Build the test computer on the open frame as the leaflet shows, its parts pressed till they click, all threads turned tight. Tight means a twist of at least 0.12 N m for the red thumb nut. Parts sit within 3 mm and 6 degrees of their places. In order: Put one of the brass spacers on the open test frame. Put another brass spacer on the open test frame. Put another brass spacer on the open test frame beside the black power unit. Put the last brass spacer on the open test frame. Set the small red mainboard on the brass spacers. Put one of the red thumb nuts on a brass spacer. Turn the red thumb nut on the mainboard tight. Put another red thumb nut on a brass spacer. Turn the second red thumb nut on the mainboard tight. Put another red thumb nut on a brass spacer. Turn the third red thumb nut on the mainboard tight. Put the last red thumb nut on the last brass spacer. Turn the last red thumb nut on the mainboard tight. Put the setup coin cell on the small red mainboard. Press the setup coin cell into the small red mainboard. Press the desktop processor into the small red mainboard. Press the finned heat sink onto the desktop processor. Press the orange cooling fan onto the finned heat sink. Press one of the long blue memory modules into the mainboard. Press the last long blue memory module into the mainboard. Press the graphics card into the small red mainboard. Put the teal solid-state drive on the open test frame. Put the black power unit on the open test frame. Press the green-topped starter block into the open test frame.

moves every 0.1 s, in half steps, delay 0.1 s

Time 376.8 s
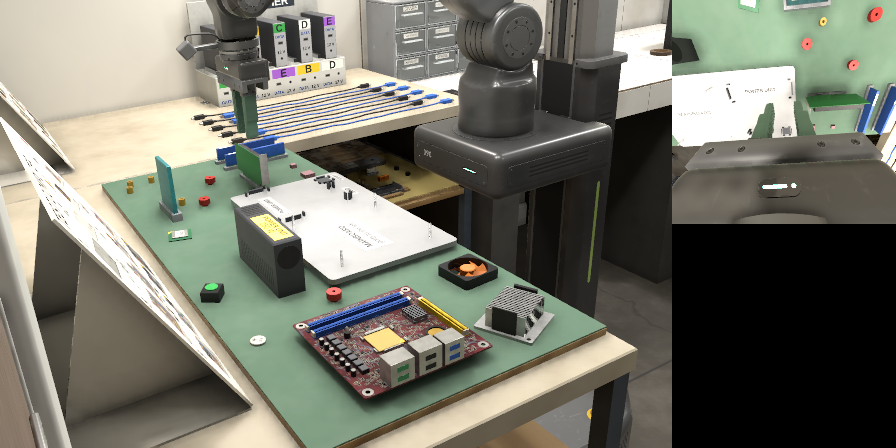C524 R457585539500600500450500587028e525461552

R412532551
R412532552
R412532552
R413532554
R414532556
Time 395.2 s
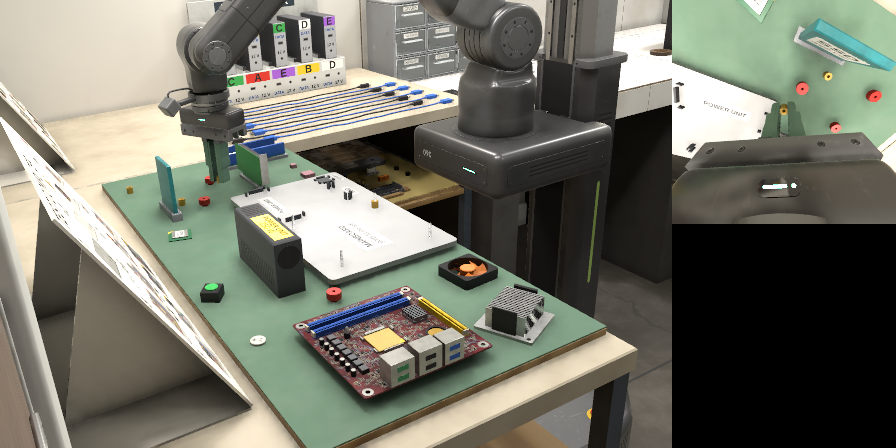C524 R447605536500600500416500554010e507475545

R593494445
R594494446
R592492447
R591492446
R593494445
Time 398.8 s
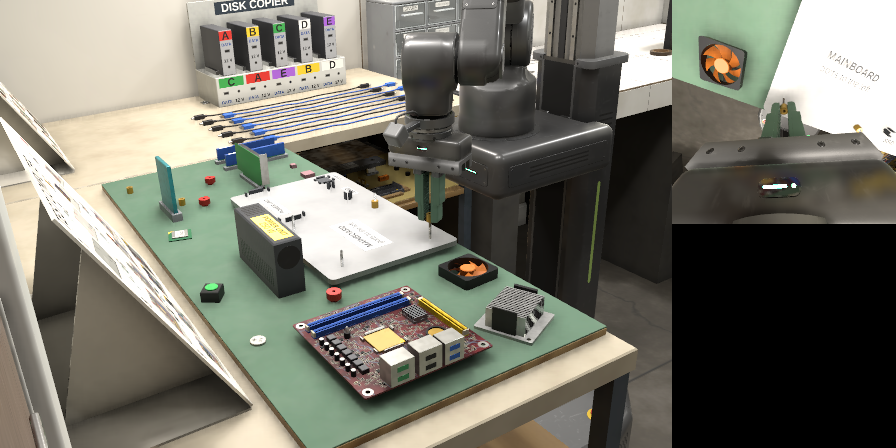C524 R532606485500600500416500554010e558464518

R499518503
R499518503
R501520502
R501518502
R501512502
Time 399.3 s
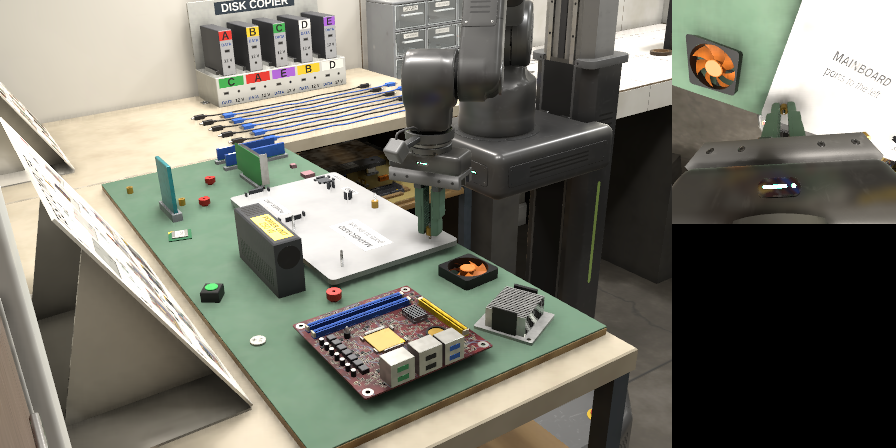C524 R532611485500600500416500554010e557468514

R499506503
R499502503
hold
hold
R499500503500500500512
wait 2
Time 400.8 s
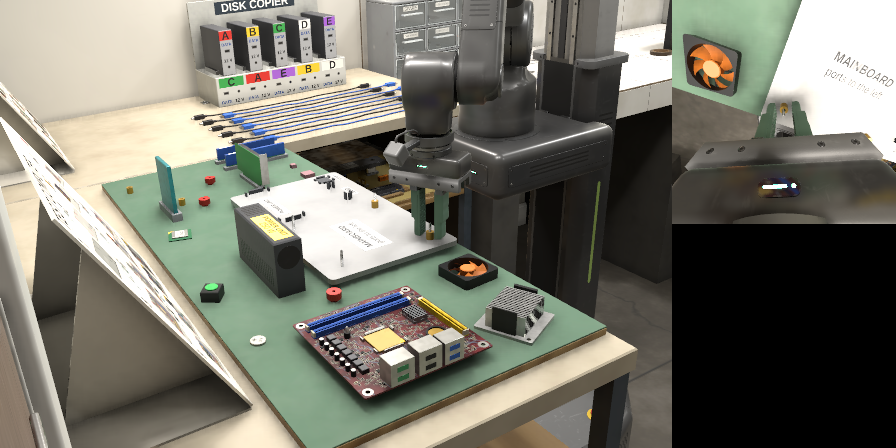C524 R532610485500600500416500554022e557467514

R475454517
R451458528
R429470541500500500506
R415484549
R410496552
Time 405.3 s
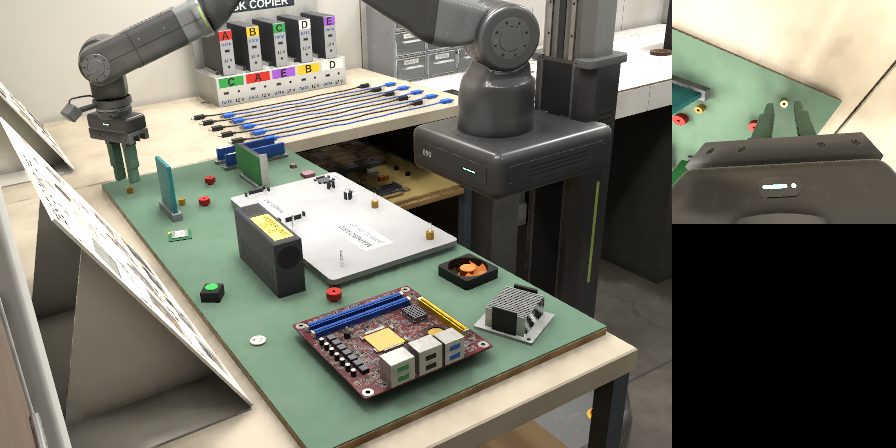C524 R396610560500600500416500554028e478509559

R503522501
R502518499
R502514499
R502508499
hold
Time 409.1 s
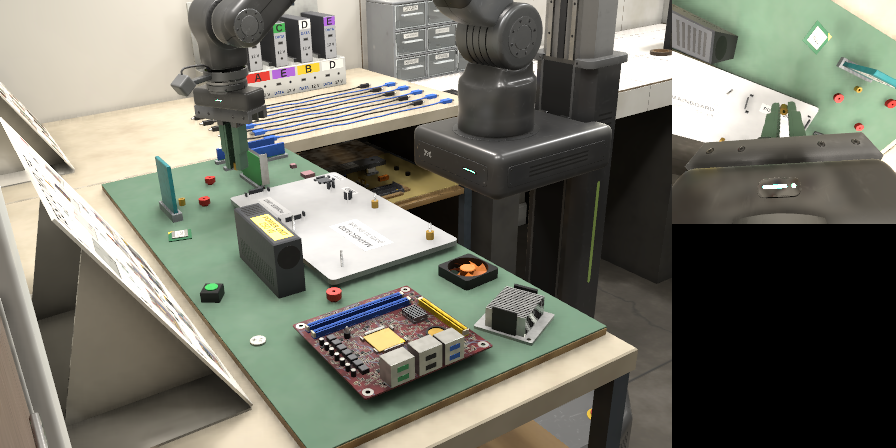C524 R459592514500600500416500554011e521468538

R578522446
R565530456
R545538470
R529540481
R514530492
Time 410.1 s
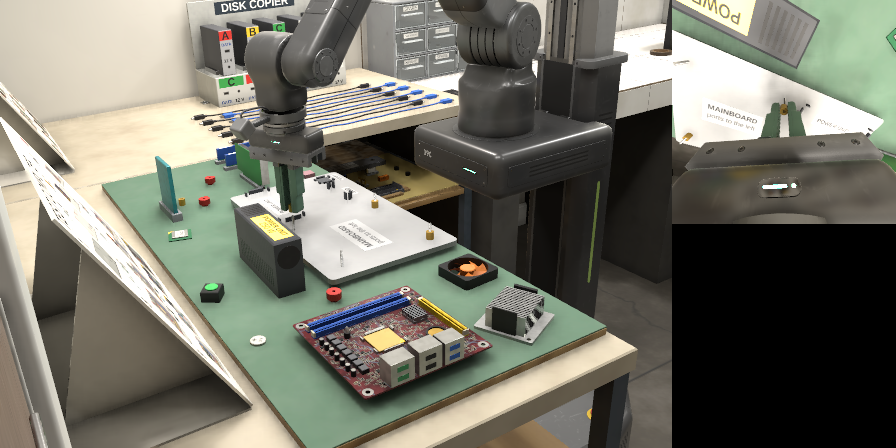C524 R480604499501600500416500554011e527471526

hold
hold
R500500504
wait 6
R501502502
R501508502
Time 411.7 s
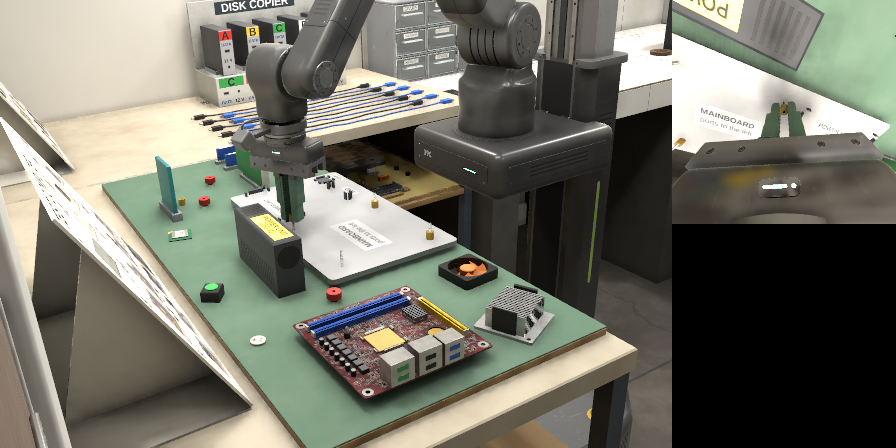C524 R479610499501600500416500554011e525474524

R501518502
R501514502
R501508502
hold
hold
R503500501500500500511
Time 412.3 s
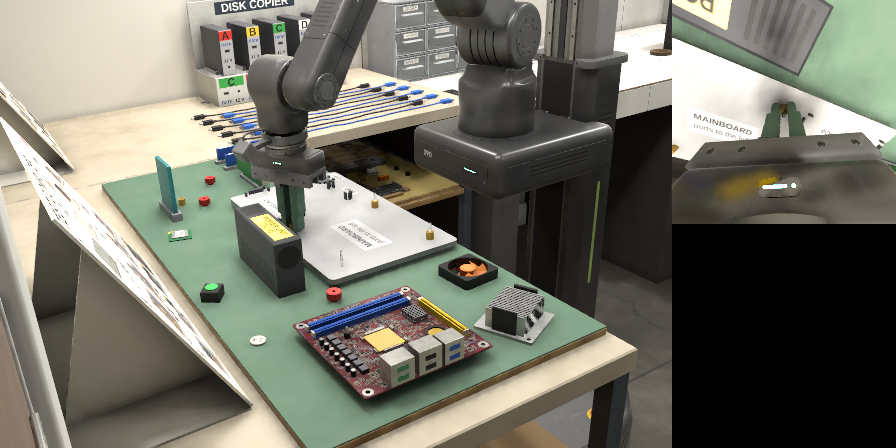C524 R479613499500600500416500554011e523476522

hold
hold
R501500502
hold
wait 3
R501486502
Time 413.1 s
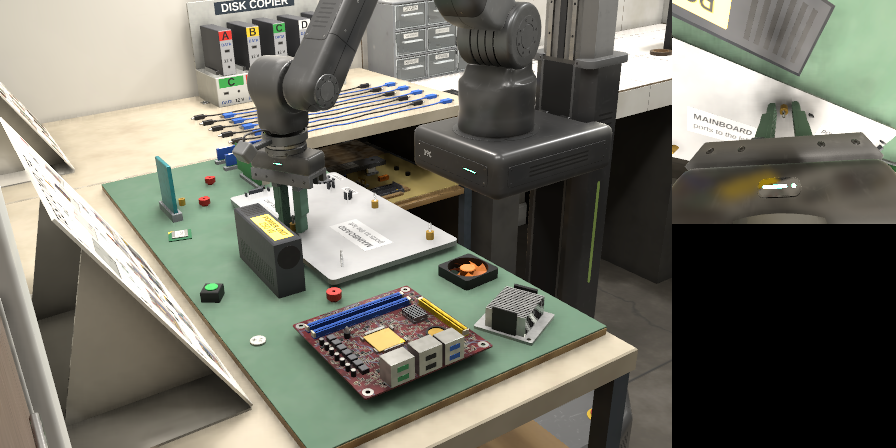C524 R479613499501600500416500554022e523476522

R501472502
R496460505498504501500
R490456510500512500500
R479462519500528500500
R468474528500544500503
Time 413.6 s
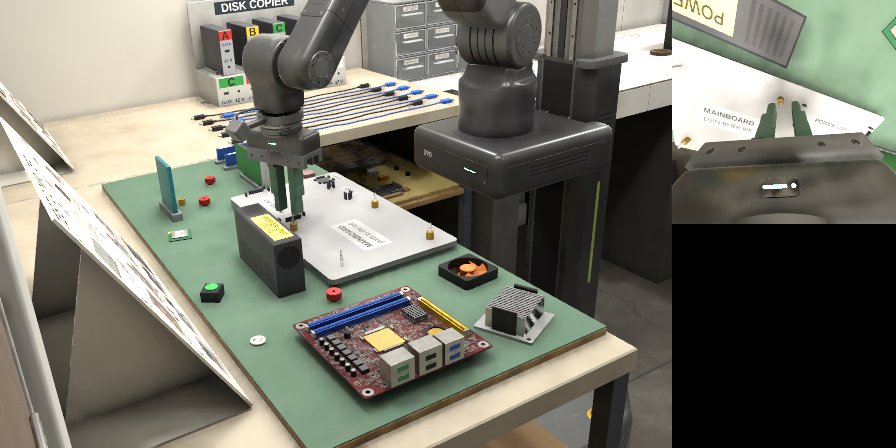C524 R478604501500600500420500559022e526471526

R460486535500558500500
R456494537500568500500
R458498536500570500500
R462500534501570502500
R465500532501570502500
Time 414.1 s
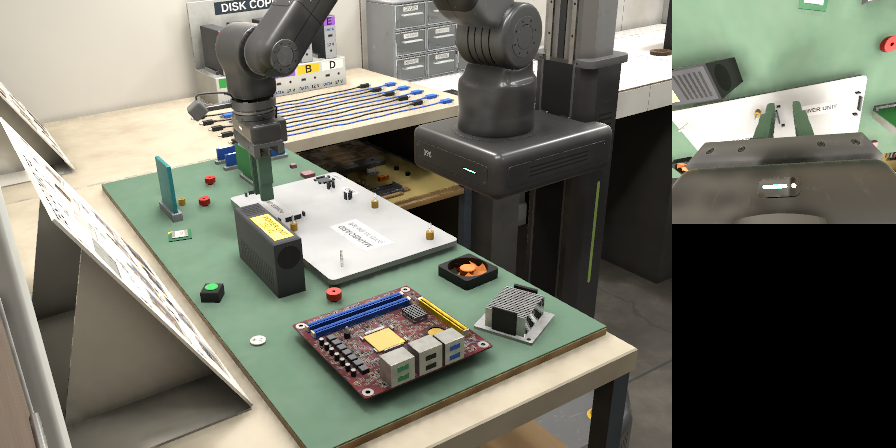C524 R466602509500600500466500594025e521471532

R467502531500570500500
R467502531500570500500
R466502529500570500500
R468502528500570500500
R468502528500572500500
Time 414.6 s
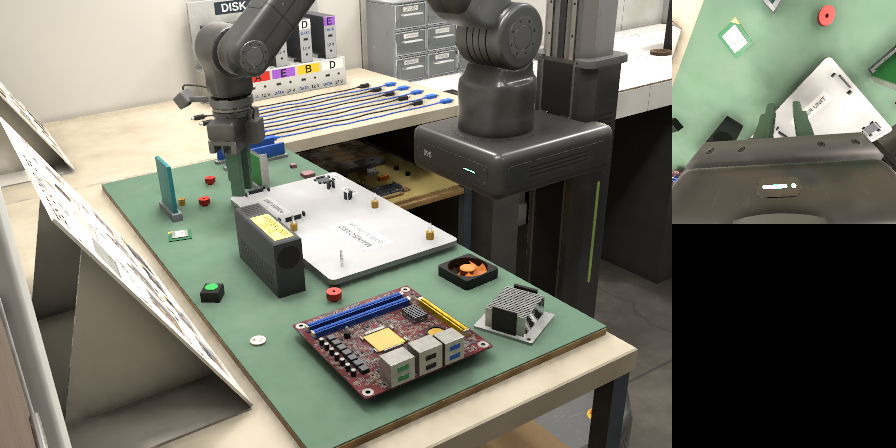C524 R457603517500600500532500595025e515473536

R469500527501572502500
R469502527501570502500
R469502527500570500500
R469502530500570500500
R466500529500570500500
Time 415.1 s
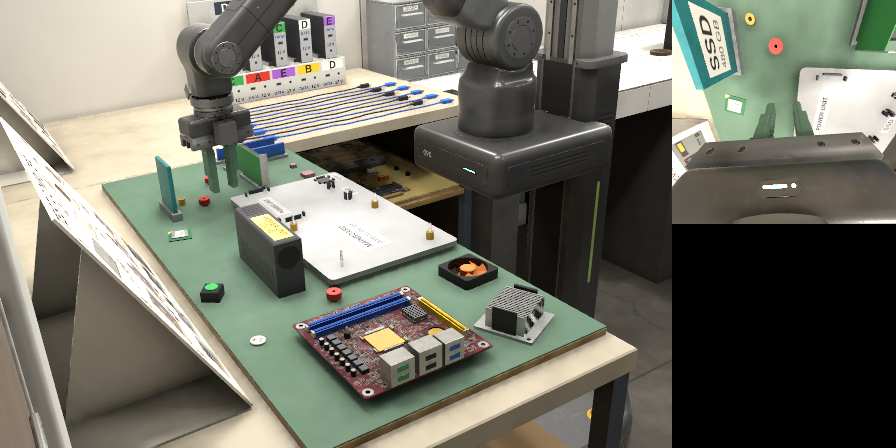C524 R448603525500600500584500554025e509476539

R468502528500570500500
R466502529501570502500
R465502532501570502500
R463502533500570500500
R462504534500570500500
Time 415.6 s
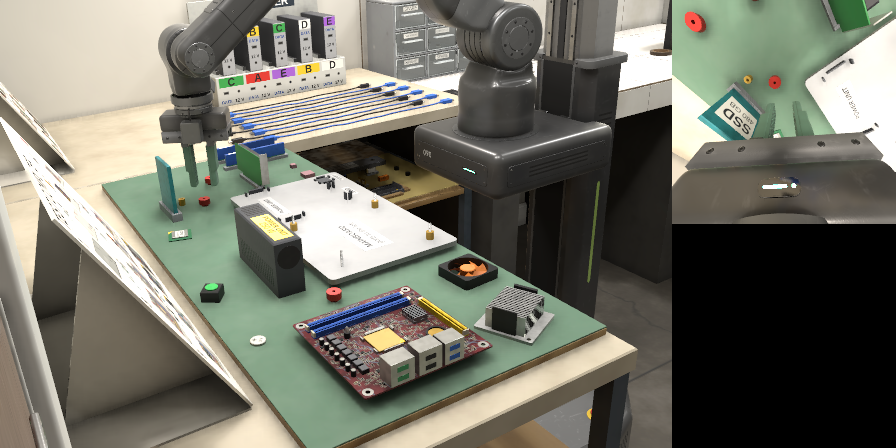C524 R438604533500600500600500491025e503480543

R461508532501566502500
R462510531501560502500
R468514528500548500500
R474516524498536501500
R486518515501522502500
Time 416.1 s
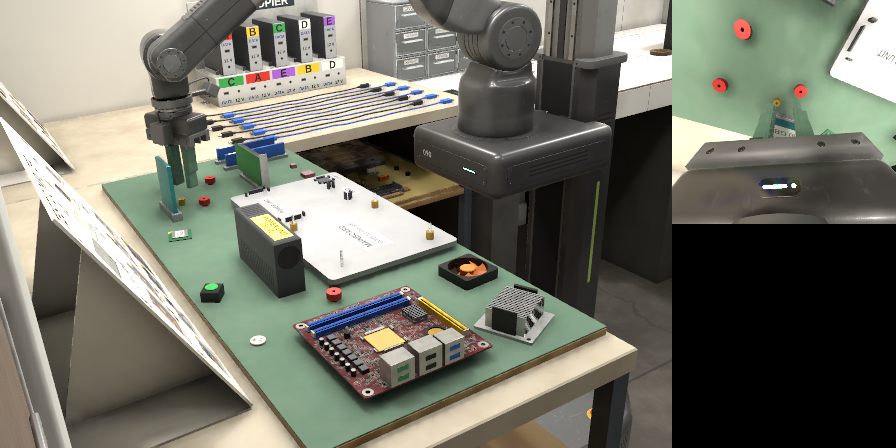C524 R428608541501600500580499441025e496485548

R492514507501510502500
R500508500
R503502501
hold
hold
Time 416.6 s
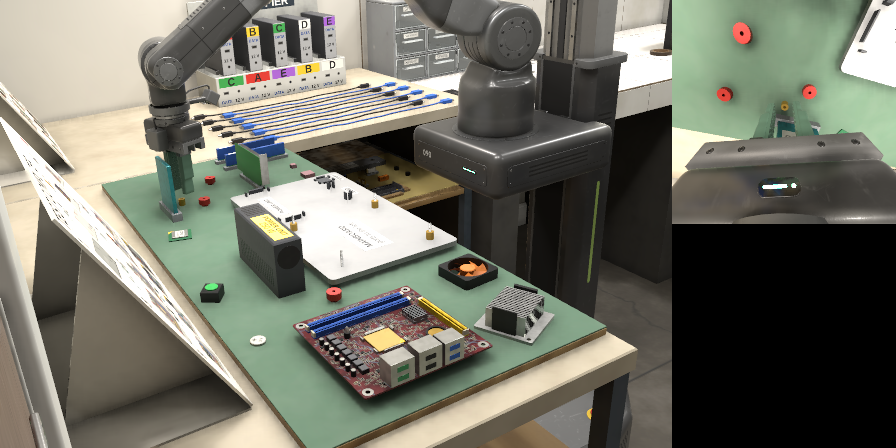C524 R426610543500600500576500435025e494488548

hold
hold
R502498499
hold
R503498498
hold
R502498499
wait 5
R503508501
R502520499
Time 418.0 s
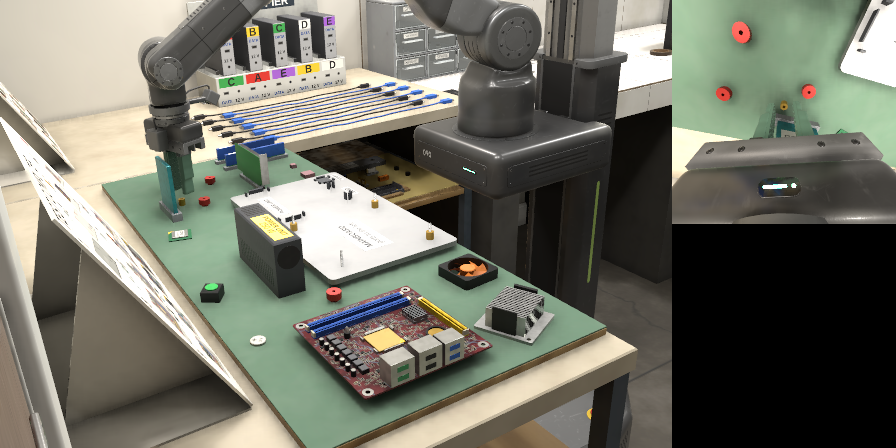C524 R426610542500600500576500435025e494488548

R502524499
R502520499
R503512501
R503506501
hold
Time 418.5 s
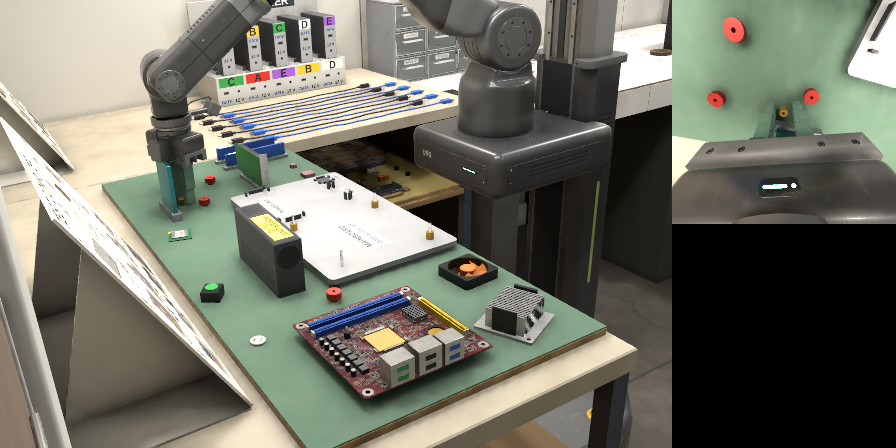C524 R426616542500600500576500435025e492491547

hold
R502498499500500500475
hold
hold
hold
hold
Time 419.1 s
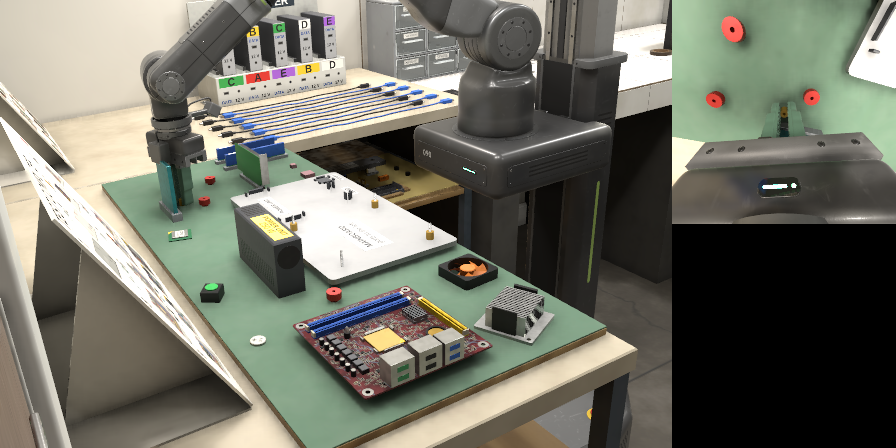C524 R426616542500600500576500435010e492491547

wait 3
R501486502
R502472499
R509454492500496500500
R520444482500492500500
R538444462500482500500
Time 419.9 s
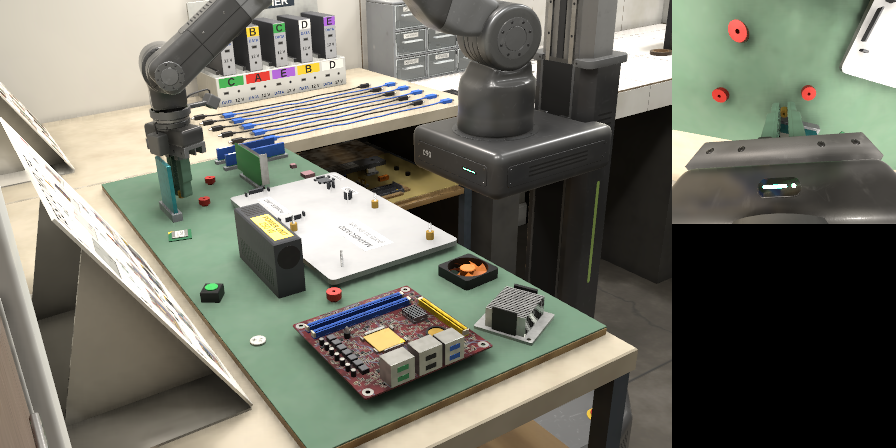C524 R427611542500600500577500436010e494488548

R554454446500472500500
R559466438500466500500
R557478439500464500500
R555484443499462498500
R553486447499462498500
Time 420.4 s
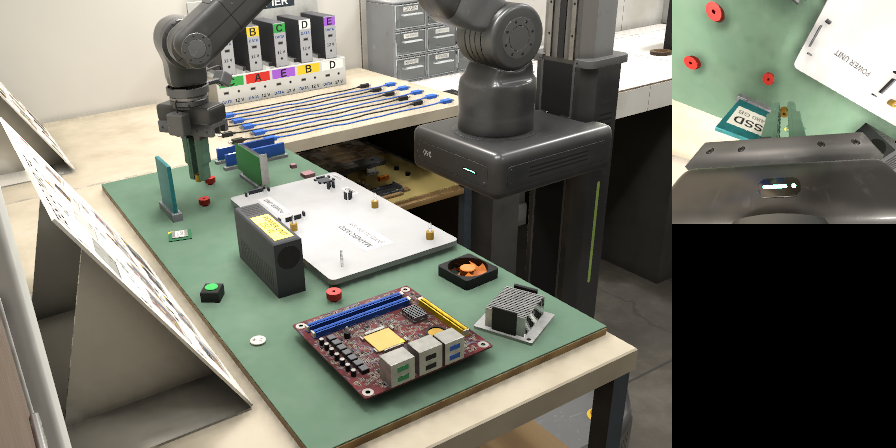C524 R440600528500600500590501457010e506478542

R550488451500462500500
R548488452500462500500
R547488453500464500500
R545490454500464500500
R546488455499462498500
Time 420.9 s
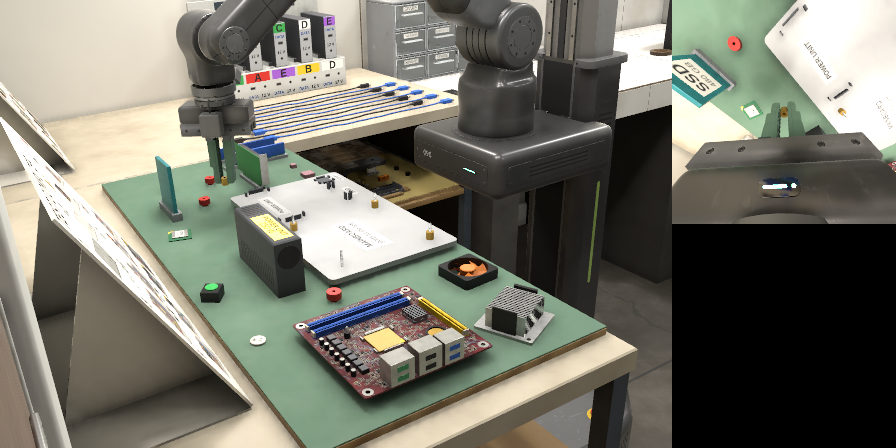C524 R453597514500600500600500492010e515473536

R546488455499462498500
R545488454500462500500
R543490455500462500500
R544490456500464500500
R546490455497464499500
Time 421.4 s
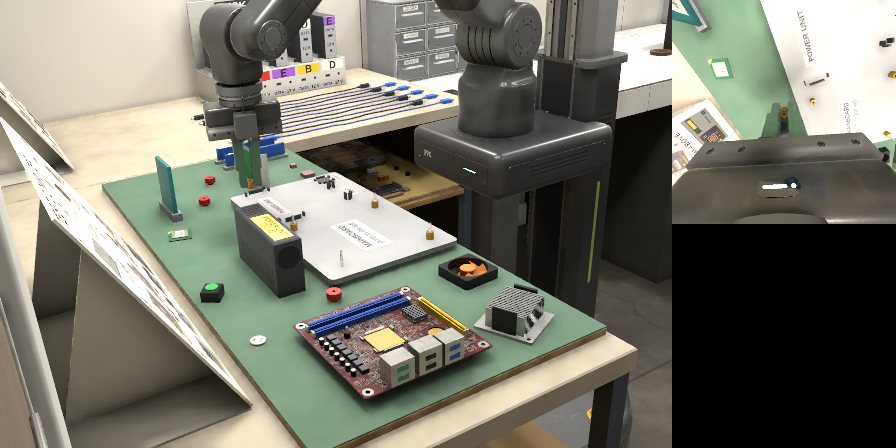C524 R466594500500600501595500531010e525470530

R548488454497462499500
R545488454500462500500
R547488453500464500500
R550488451500464500500
R552488450500462500500
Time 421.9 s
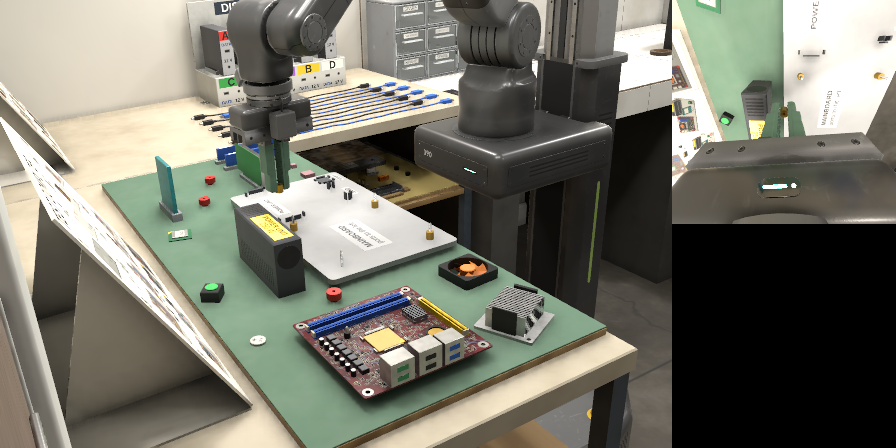C524 R477591488500600500580500559010e532468526

R553490447499462498500
R553498444499464498500
R553508444500468500500
R548528452500474500500
R540544461499480498500
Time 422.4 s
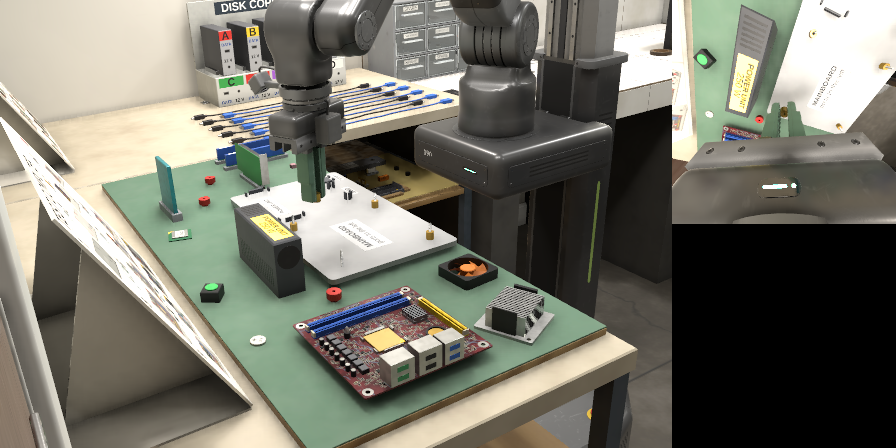C524 R491591472500600500556500583010e540469520

R526550476497488499500
R513548490498494501500
R504536500
R501522502
hold
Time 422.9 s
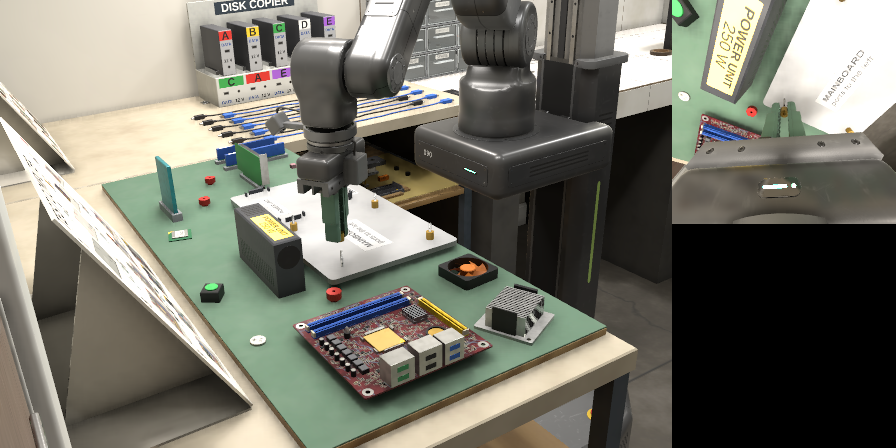C524 R497603466500600500547500589010e540475511

hold
R501498502
hold
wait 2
R500498504
R499498505
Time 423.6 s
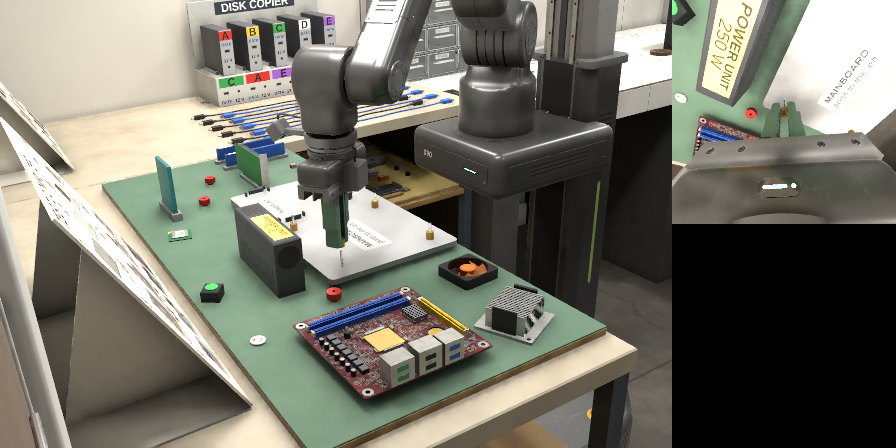C524 R497604466500600500547500588010e540476510

hold
hold
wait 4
R503502501
R503506501
R503512501
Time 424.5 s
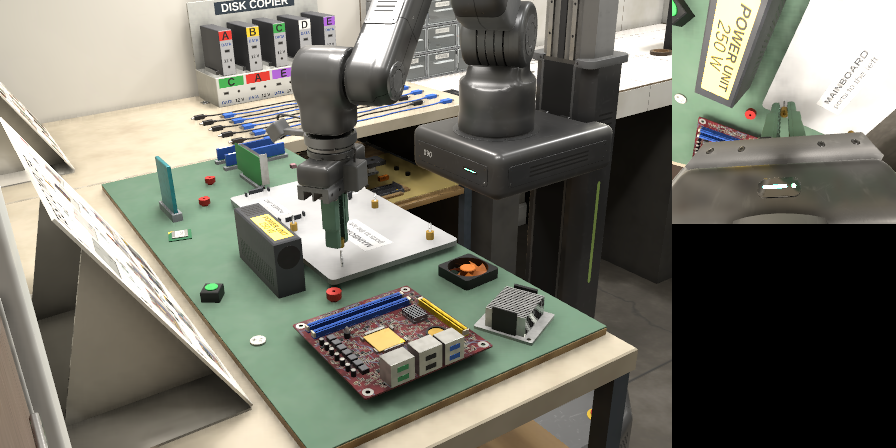C524 R497605466500600500547500588010e539476510

R502518503
R502520503
R499518503
R499518503
R501518502
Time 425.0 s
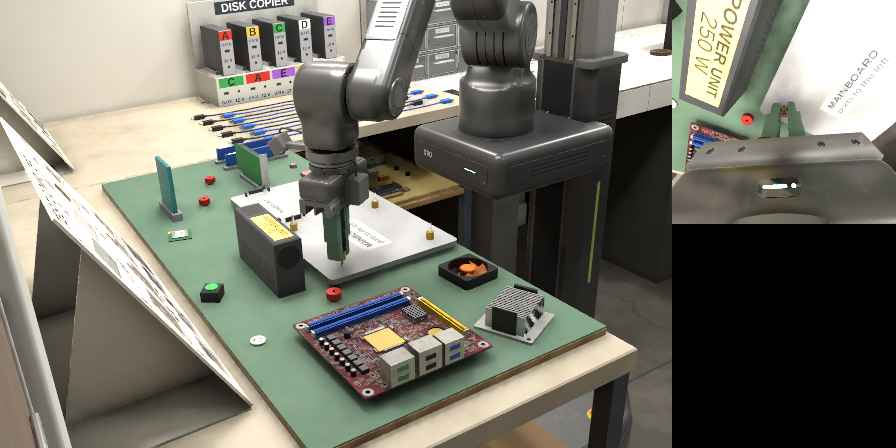C524 R497610466500600500547500588010e538478508

R501512502
R501506502
hold
hold
R501500502500498500512
hold
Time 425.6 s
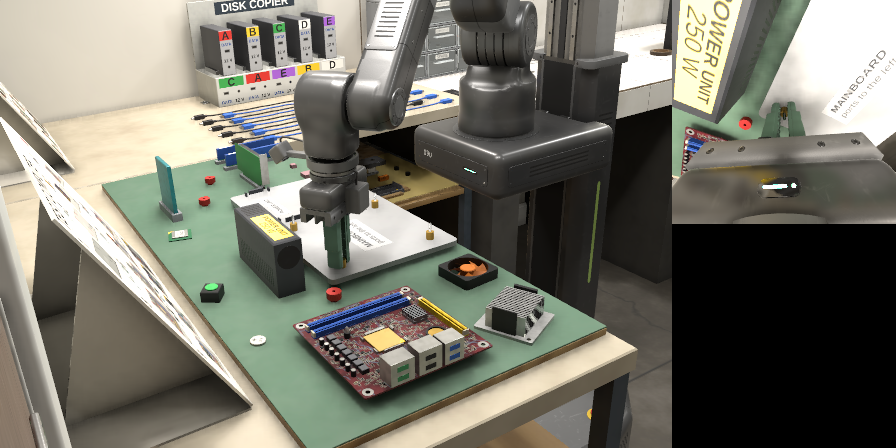C524 R497613466500600500547500588010e537480506

R501500502500500500500
hold
hold
hold
hold
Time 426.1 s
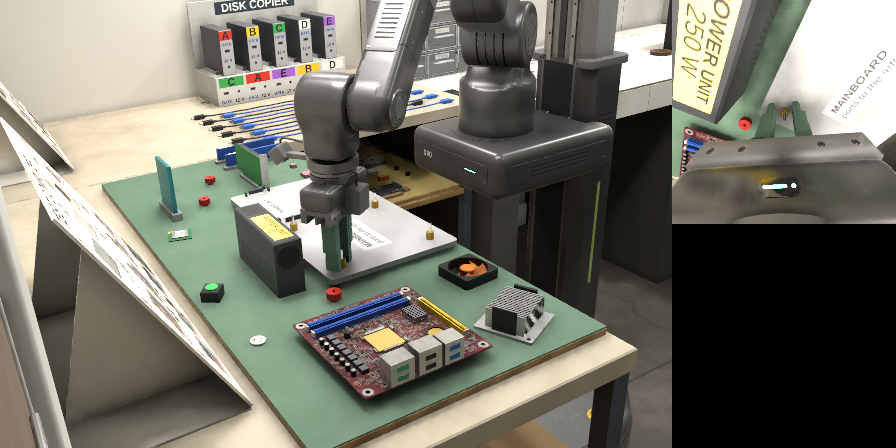C524 R498613466500600500546500589022e537480506

hold
R499486503
R501472502
R505458493500496500500
R510452478500492500500
R519454452500484500500
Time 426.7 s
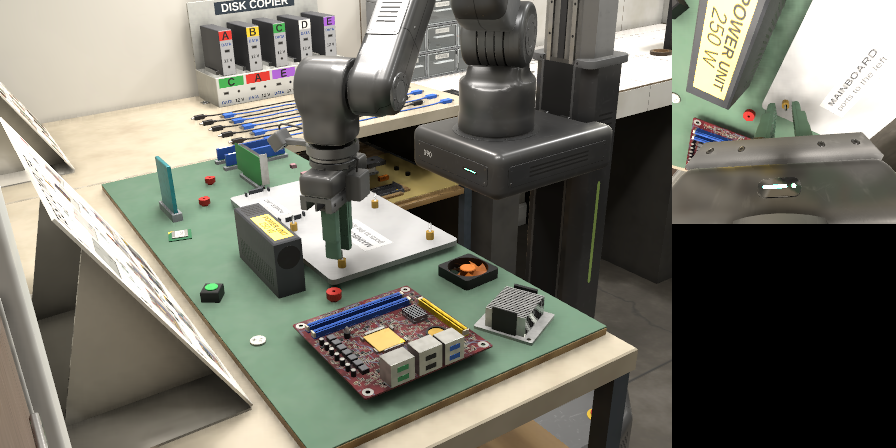C524 R498606465500600500545500590022e539478508

R527464434500474500516
R529478426500466500500
R529488426500464500500
R529494430499464498500
R527494434499464498500
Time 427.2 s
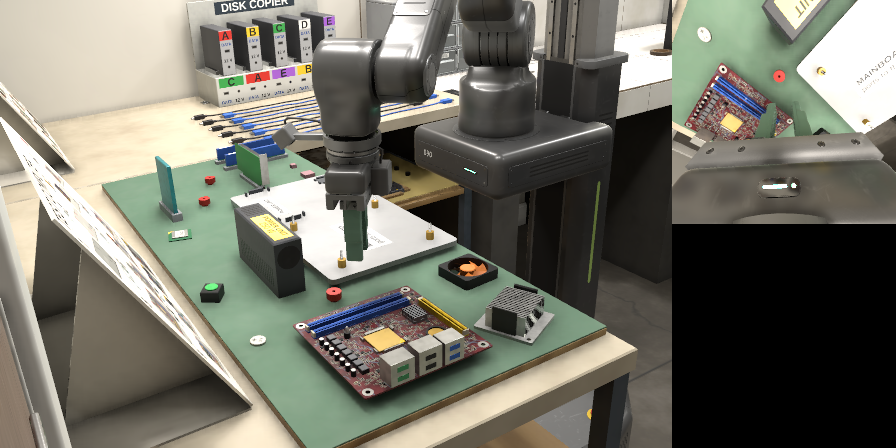C524 R505600446500600501518499598031e545479504

R525494435498464501500
R526496437498464501500
R526496437500464500500
R525496435500464500500
R526496432499464498500
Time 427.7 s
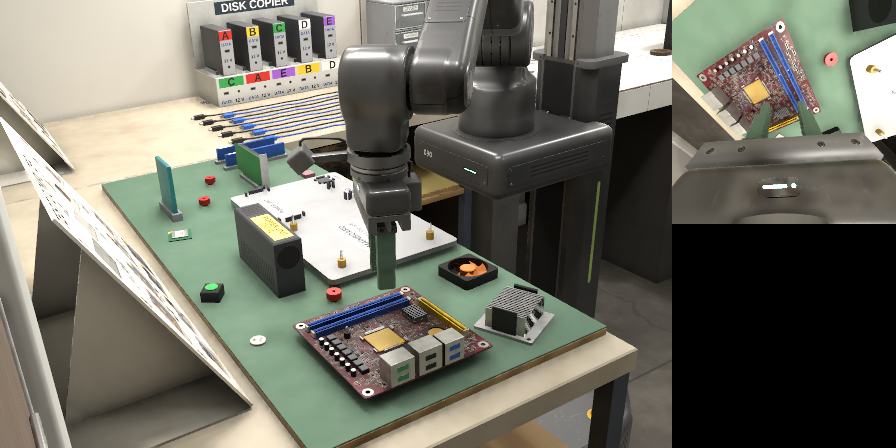C524 R512599427500600501484499599038e549487495

R527496431499464498500
R527498431498468501500
R527502434498472501500
R524510445500478500500
R517514458500484500500
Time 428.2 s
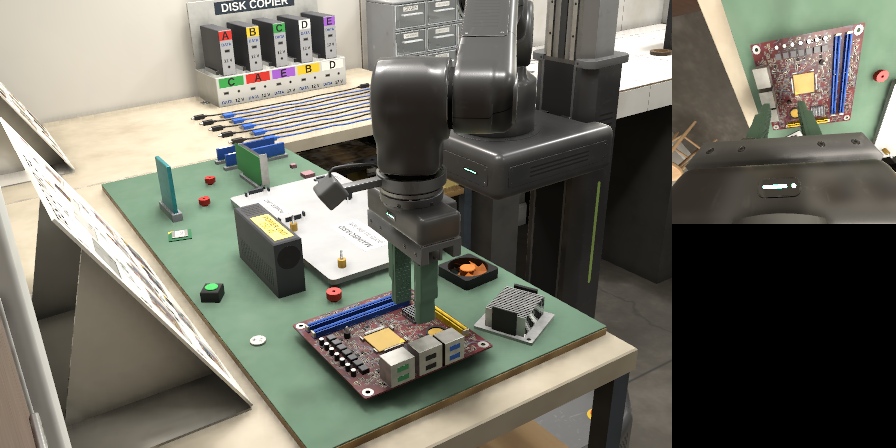C524 R519599409500600500455500589038e553499486

R509514476
R502512492497498499500
R500508500
hold
hold
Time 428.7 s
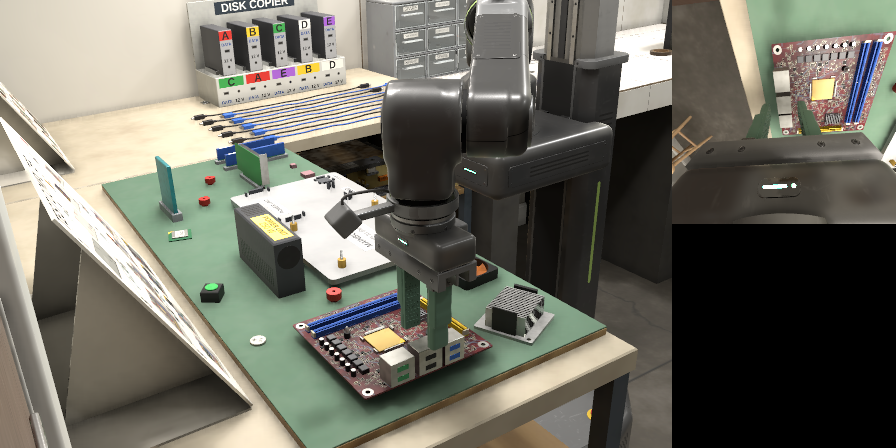C524 R521603404500600500451500587038e554506482

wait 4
R502504503
R502514503500498500500
R502520503
R501522502
R501522502
